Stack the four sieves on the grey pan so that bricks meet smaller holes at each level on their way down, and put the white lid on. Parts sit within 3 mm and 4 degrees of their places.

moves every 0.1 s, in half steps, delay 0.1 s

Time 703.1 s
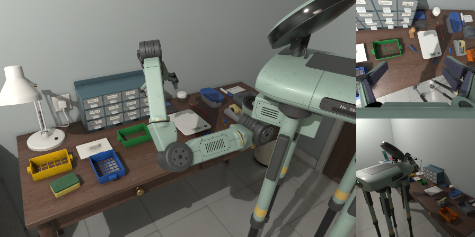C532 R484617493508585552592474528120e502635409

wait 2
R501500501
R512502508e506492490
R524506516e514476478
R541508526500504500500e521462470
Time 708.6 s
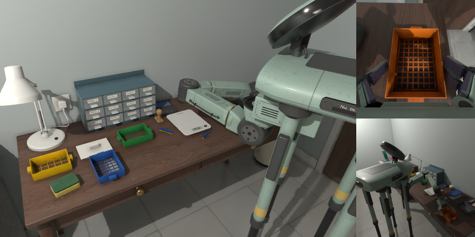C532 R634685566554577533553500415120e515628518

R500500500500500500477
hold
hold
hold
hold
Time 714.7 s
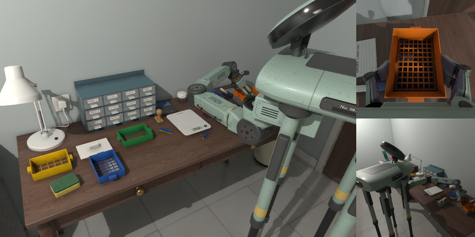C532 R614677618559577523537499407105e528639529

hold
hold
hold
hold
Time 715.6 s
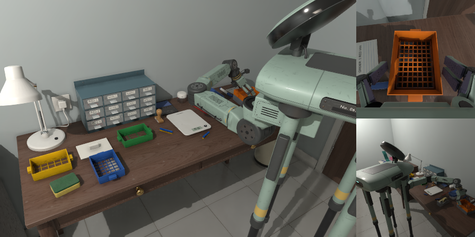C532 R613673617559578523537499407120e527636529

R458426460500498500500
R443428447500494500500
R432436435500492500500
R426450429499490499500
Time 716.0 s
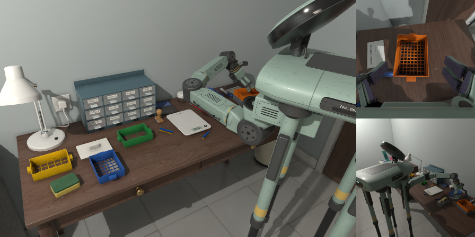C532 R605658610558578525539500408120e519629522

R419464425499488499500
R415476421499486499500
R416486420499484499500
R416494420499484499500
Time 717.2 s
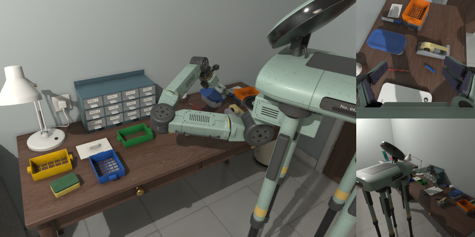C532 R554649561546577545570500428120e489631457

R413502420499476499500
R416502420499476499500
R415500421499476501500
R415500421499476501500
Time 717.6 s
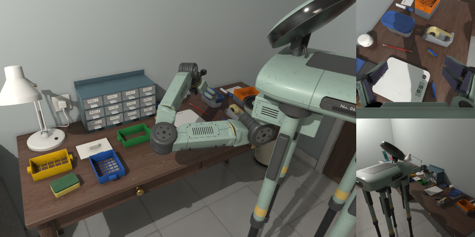C532 R536649544538577552581500442120e492636431

R413500420500474500500
R413500420499474499500
R412502419499474499500
R413506420499472501500
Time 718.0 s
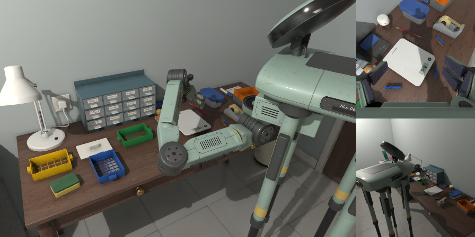C532 R518649528527577558591500457120e501641411

R415508421499472501500
R413510420499470501500
R415512421500470500500
R413516420500470500500
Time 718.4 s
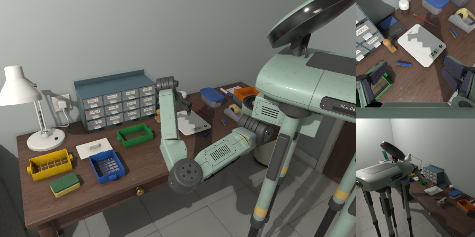C532 R500650511515577562597500476120e512646396

R414518419500470500500
R416520423499468501500
R415524421499466501500
R415526421499466501500
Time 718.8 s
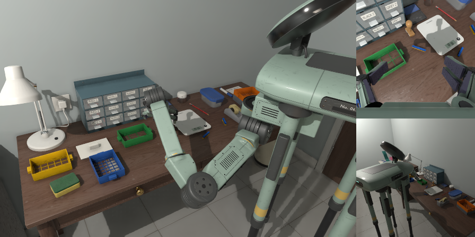C532 R482654494501577564600500498120e522650387

R416526420500466500500
R417528421500466500500
R416530420499464501500
R417528421499466501500
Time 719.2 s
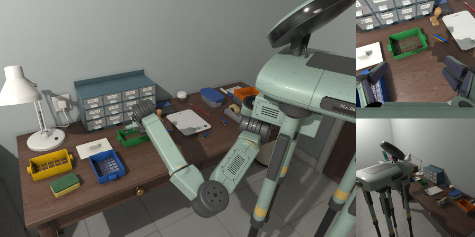C532 R465659478486576563597499523120e530653382

R416528423499466501500
R419528425499470501500
R422526428499476501500
R429524432500484500500
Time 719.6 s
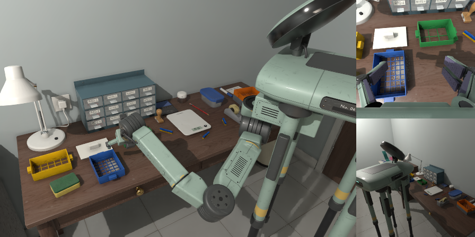C532 R447665461471577558590500544120e534654380

R442520445500490500500
R456514459499494501500
R470510473
R482506484
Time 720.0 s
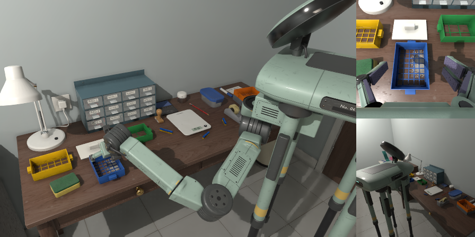C532 R435669449467577555586500552120e532655381

hold
hold
hold
hold
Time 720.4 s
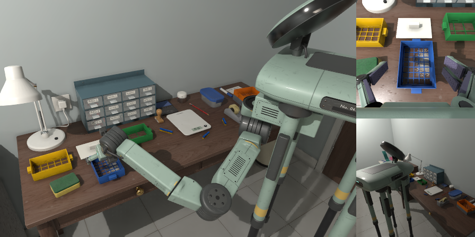C532 R433670447466577555585500552120e532655381

hold
R499512504
R498524509
R498534509501500499500
R500538506
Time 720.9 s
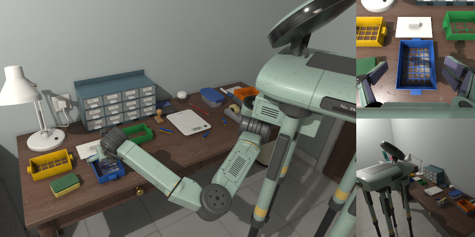C532 R432673448466577555585501552120e532656381

R501542501
R500542500
R500534500
R500528500
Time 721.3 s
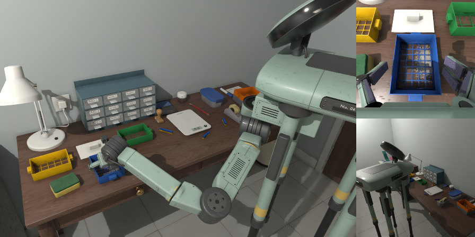C532 R432681449467577555585500552120e533660382

R500514500
R500506500
hold
hold
R500500500500500500477
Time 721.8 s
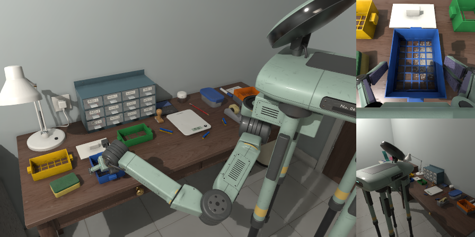C532 R432685449467577555585500552120e534662382

hold
hold
hold
hold
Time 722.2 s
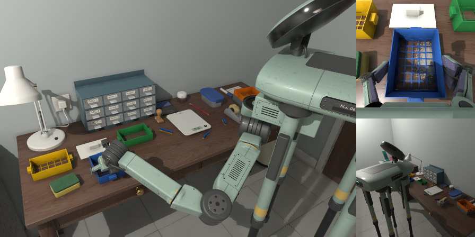C532 R432685449467577555585500552107e534662382

hold
hold
hold
R500494500
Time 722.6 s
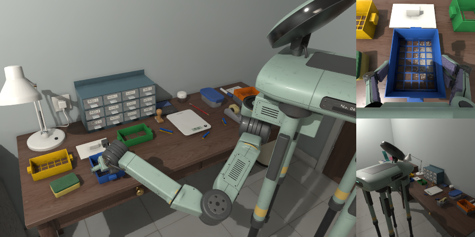C532 R432685449467577555585500552105e534662382

R500484500
R500468500
R500454500
R500444500
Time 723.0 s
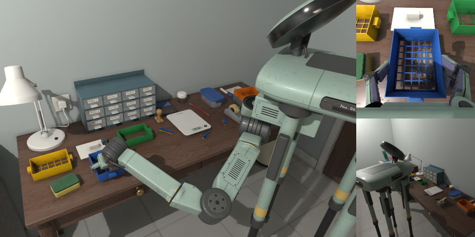C532 R432680449467577555585500552105e533661382

R500444500501500501500
R500454500
R500468500
R500482500
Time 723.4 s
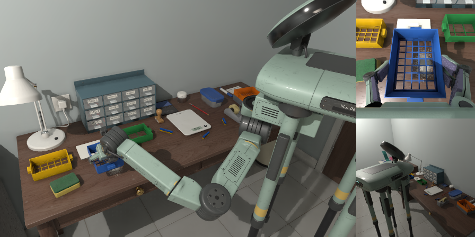C532 R432670449466576555585500552105e531655381

R500492500
hold
hold
R506490505
R515478513
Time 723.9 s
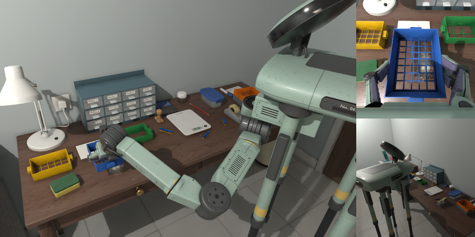C532 R432668449466576555585500552105e531654381

R527464524500502500500
R538454536500504500500
R551446548500508500500
R563442559500514500500
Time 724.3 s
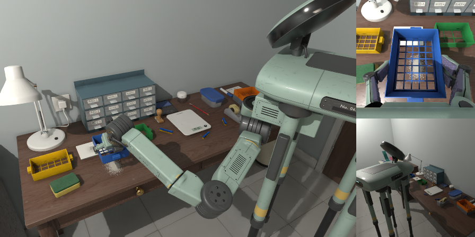C532 R439660455467576556586500551105e531651380

R571448568500518500500
R577458573501522499500e486490506
R581472577501524499500
R583482579501526499500
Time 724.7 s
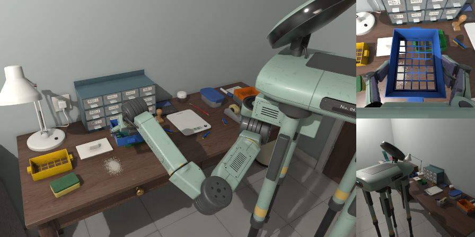C532 R454651469474576559592500539105e530646380

R586490581500526500500
R586496581501526499500
R584500580501526499500
R586500581501526499500
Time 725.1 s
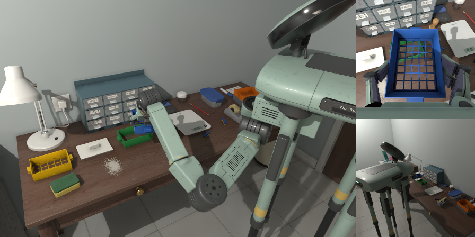C532 R472649486486576563598500522105e527646382

R584500580500526500500
R586500581500526500500
R584500580501526499500
R586500581501526499500
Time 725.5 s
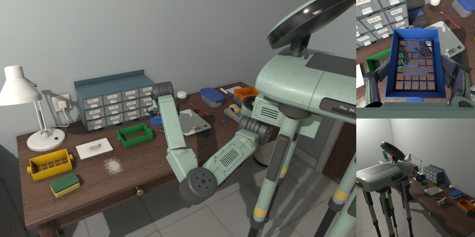C532 R489649502497577564600500504105e520645387

R587500583501526499500
R585500579500526500500
R585498579500526500500
R585500579501526499500
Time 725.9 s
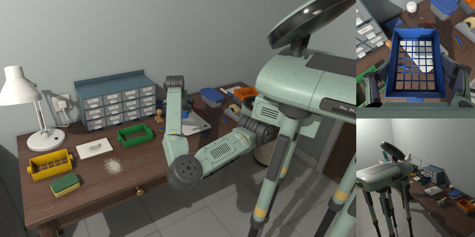C532 R507649519509577563599500485105e510642398

R584500580501526499500
R584500580501524499500
R583498579501524501500
R587498580501526501500
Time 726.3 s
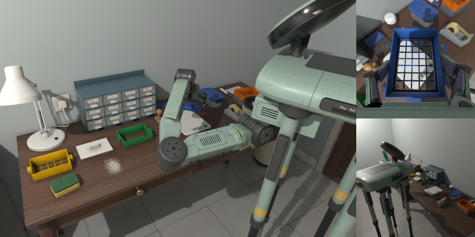C532 R525649536521577560595499468105e499636414

R587498580501526499500
R586500581501524499500
R584500580503524500500
R586500581501526501500
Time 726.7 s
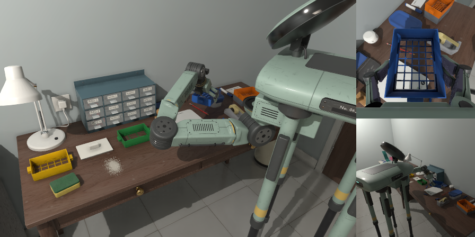C532 R543649553532577556587499451105e491631436

R583500579500524500500
R583498579501524499500
R581498580501524499500
R583498582503524500500
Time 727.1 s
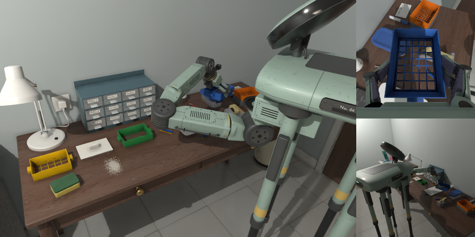C532 R561649569542577549577499436105e490627462

R583500579503524500500
R583500579501524501500
R583500582500524500500
R583500582500524500500
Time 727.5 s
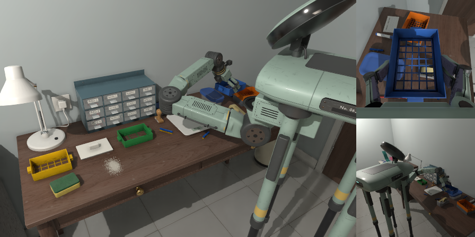C532 R579649586549577540564499423105e496625487

R583500582501524499500
R581500580503520500500
R578502578503516500500
R572504572503512500500
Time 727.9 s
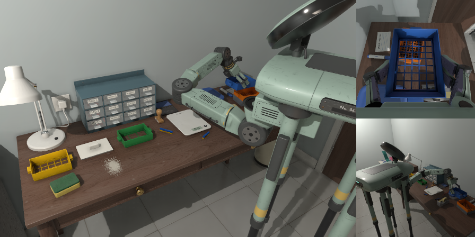C532 R597649602556577531550499413105e509625510

R562508563
R550510552503504500500
R532510536
R520510523500500500500
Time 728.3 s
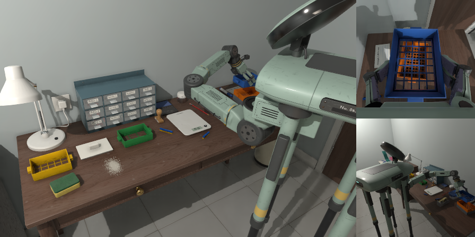C532 R609651614557577529545500411105e522625524

R508506512
hold
hold
hold
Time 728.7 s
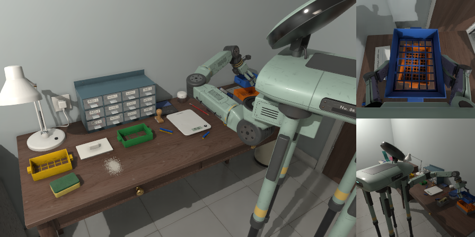C532 R611652616557577529545499411105e525625527

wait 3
R504510501500502500500
R507524504500504500500
R512538505500508500500
R513546506501512499500
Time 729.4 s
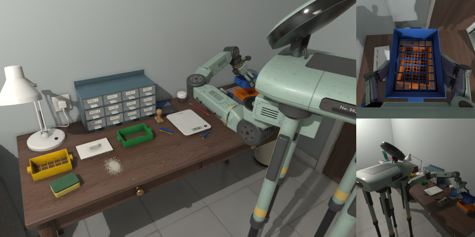C532 R612654616557577528544499410105e526627527

R512544505501510499500
R507536504500506500500
R501526501
R500520500
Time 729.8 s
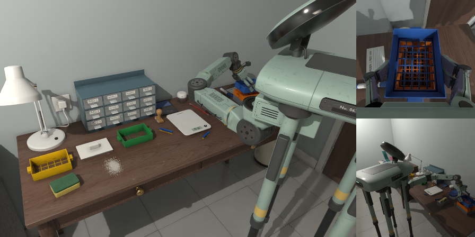C532 R614663618560577524538499408105e528632529

R500518500
R500516500
R500514500
R500510500
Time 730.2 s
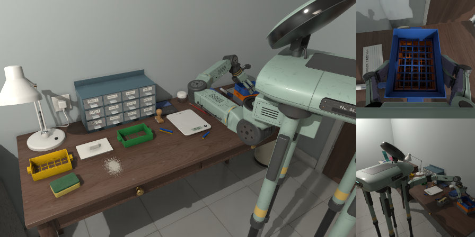C532 R614667618559577524538499408105e528634529

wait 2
R500502500
hold
R500502500500500500515
hold
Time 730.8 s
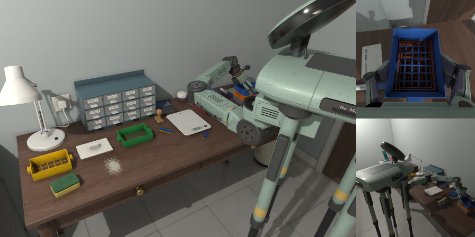C532 R614668618560577524538500408105e527635529

hold
hold
hold
hold
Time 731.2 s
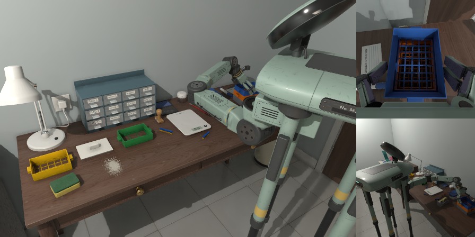C532 R614669618560577524538500408120e527635529

R500498500
R499486499
R496472499
R491454495
R484444488
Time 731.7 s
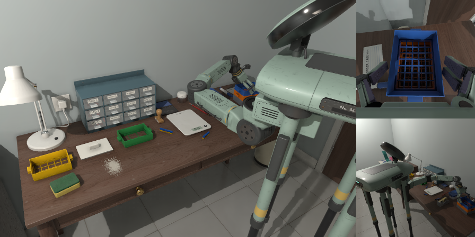C532 R614666617560576524538500408120e527634529

R465444477500498500500
R445446462500494500500
R425458449500486500500e433486440
R413466441500480500500e423490424
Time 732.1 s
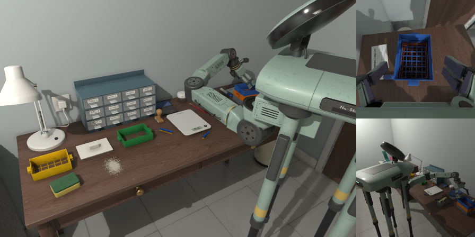C532 R607654613559577526540500408120e521628524

R407480439499472499500
R407488439499466499500
R409496440499464499500
R410498442500462500500
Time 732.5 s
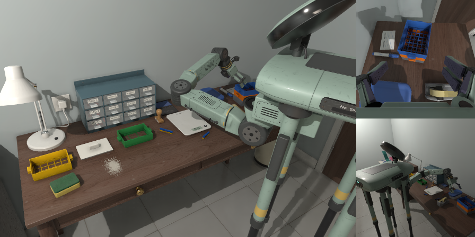C532 R588649600553576537557500418120e505626506

R410500442499462501500
R409500440499462501500
R413500441499462499500
R412500443499460499500
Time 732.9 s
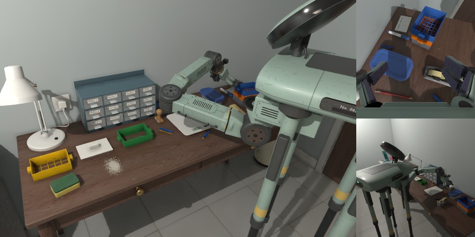C532 R569649588541576551578500437120e495622484

R410500442500460500500
R410500442500462500500e487494397
R411500440500462500500e494496401
R412500443500462500500e500496406
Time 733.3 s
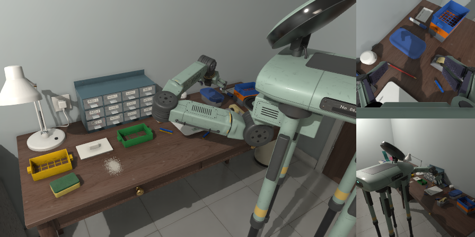C532 R551649576525576561592500462120e491620462

R412500443499462501500
R410500442499462501500
R410500439500460500500
R411500440500460500500
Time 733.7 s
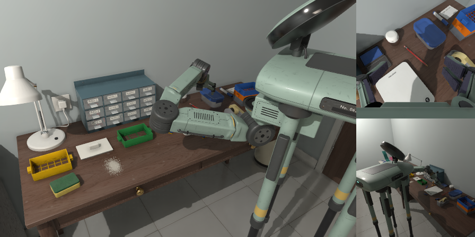C532 R532649563507575565599500489120e491619442

R411500440500460500500
R410500442499462501500
R410500442499462501500
R410500439499460501500
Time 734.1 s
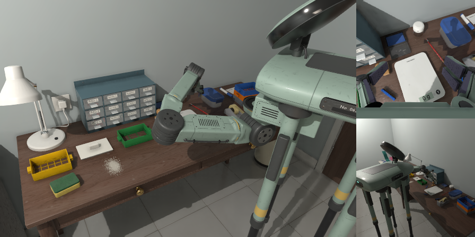C532 R513649551489575565598500517120e496618425

R408500437500460500500
R411500440500460500500
R411500440501460501500
R410500439500460503500
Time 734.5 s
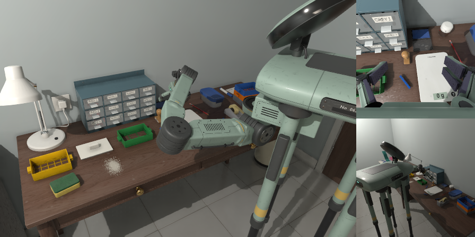C532 R494649538471575559590500544120e501617413

R413500439499462501500
R411500440499460501500
R410500439500460500500
R410502436500460500500
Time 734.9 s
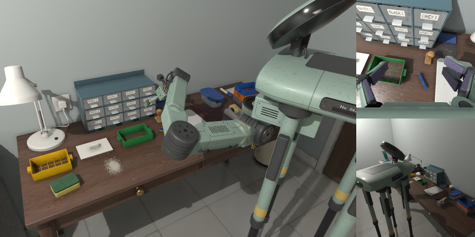C532 R476649525455575549574500568120e506616406

R411504437500460503500
R413504439500460503500
R413508439499460501500
R413510439500460500500
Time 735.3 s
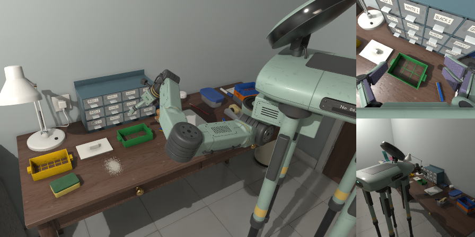C532 R457649512442574534551500586120e508615403

R414512440499462501500
R413514439500460503500
R414518440500460503500
R416520441499462501500
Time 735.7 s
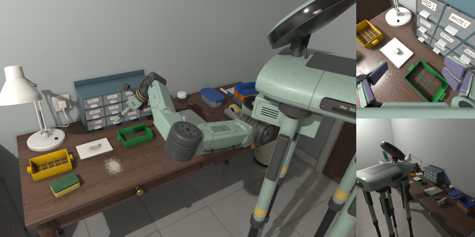C532 R438652499435574517525500597120e508615404

R414522440499460501500
R416522441499460501500
R417524440499460501500
R414526440500462503500
